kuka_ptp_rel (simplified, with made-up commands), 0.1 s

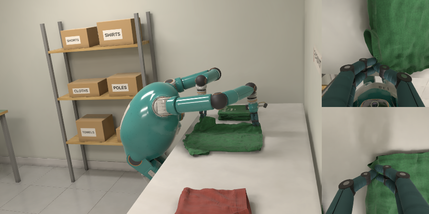R joints 118 53 -79 80 -86 82 -25, 624 -119 67, 12 6 -99, -20 -98 -9, 0, tips 0 -6 142, 12 6 145, -12 7 145. L joints 127 34 -67 120 -73 93 11, 301 -39 118, -3 1 -100, -24 -97 0, 0, tips 0 4 142, 12 -6 144, -12 -6 145. Torso joints 358. Base. Camera 287 -2175 809, -11 96 -27, 99 8 -11

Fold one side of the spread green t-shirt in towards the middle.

R: PTP_REL {A1 -0.76, A2 1.50, A3 0.53, A4 1.15, A5 0.29, A6 -0.91, A7 -0.33}
L: PTP_REL {A1 0.84, A2 -2.44, A3 -0.61, A4 -1.73, A5 -0.65, A6 -0.39, A7 2.12}
